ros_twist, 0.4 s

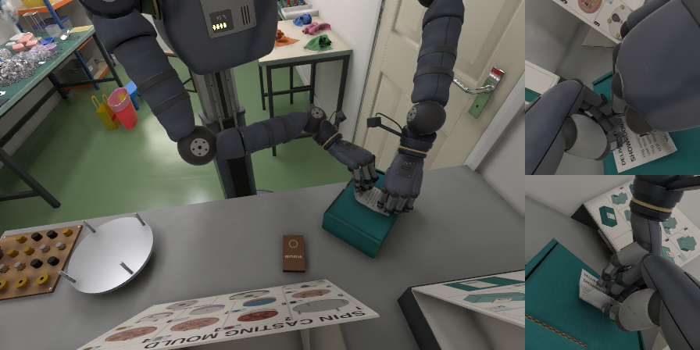R 454 170 106, 45 1 -89, 85 29 43, 0, tips 15 41 124, 21 52 125, 4 55 124, -12 52 121, -28 51 110. L 518 181 91, -3 5 -100, -48 87 5, 8, tips 15 -36 124, 21 -59 125, 4 -59 125, -13 -59 122, -28 -61 109. Base. Camera 733 -257 634, -63 30 -71, 50 86 -9

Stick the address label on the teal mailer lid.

right_twist: {linear: {x: 0.000, y: 0.000, z: 0.000}, angular: {x: 0.00, y: 0.00, z: 0.00}}
right_gripper: {position: 0.000}
right_thumb: {thumb_x: 0.000, thumb_y: 0.000, thumb_z: 0.000}
right_index: {index_x: 0.000, index_y: 0.000, index_z: 0.000}
right_middle: {middle_x: 0.000, middle_y: 0.000, middle_z: 0.000}
right_ring: {ring_x: 0.000, ring_y: 0.000, ring_z: 0.000}
right_little: {little_x: 0.000, little_y: 0.000, little_z: 0.000}
left_twist: {linear: {x: 0.000, y: -0.001, z: -0.016}, angular: {x: 0.00, y: 0.00, z: 0.00}}
left_gripper: {position: 0.008}
left_thumb: {thumb_x: 0.000, thumb_y: 0.000, thumb_z: 0.000}
left_index: {index_x: 0.000, index_y: 0.000, index_z: 0.000}
left_middle: {middle_x: 0.000, middle_y: 0.000, middle_z: 0.000}
left_ring: {ring_x: 0.000, ring_y: 0.000, ring_z: 0.000}
left_little: {little_x: 0.000, little_y: 0.000, little_z: 0.000}
cmd_vel: {linear: {x: 0.000, y: 0.000}, angular: {z: 0.000}}
